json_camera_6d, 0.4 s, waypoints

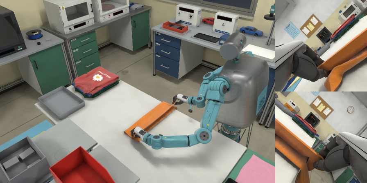R 291 88 1807, -45 42 79, -65 -76 3, 0, tips 15 38 125, 22 50 126, 3 49 126. L -23 296 1554, -43 40 81, 61 79 -6, 0, tips 15 -37 125, 22 -48 125, 4 -47 125. Base. Camera 1204, -4 -80 -60
{"right": {"position": [0.291, 0.088, 1.807], "rotation": [-0.611, 0.496, -0.617, -0.650, -0.759, 0.033], "gripper": 0.000, "thumb": [0.015, 0.038, 0.125], "index": [0.022, 0.050, 0.126], "middle": [0.003, 0.049, 0.126]}, "left": {"position": [-0.023, 0.296, 1.554], "rotation": [0.662, -0.469, 0.585, 0.612, 0.788, -0.061], "gripper": 0.000, "thumb": [0.015, -0.037, 0.125], "index": [0.022, -0.048, 0.125], "middle": [0.004, -0.047, 0.125]}, "base": [0.000, 0.000, 0.000]}

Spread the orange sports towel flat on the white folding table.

{"right": {"position": [0.290, 0.071, 1.793], "rotation": [-0.600, 0.497, -0.627, -0.677, -0.732, 0.068], "gripper": 0.000, "thumb": [0.019, 0.072, 0.109], "index": [0.019, 0.028, 0.114], "middle": [0.005, 0.038, 0.119]}, "left": {"position": [-0.024, 0.280, 1.539], "rotation": [0.655, -0.477, 0.586, 0.643, 0.759, -0.101], "gripper": 0.000, "thumb": [0.019, -0.070, 0.109], "index": [0.018, -0.028, 0.115], "middle": [0.005, -0.037, 0.119]}, "base": [0.000, 0.000, 0.000]}
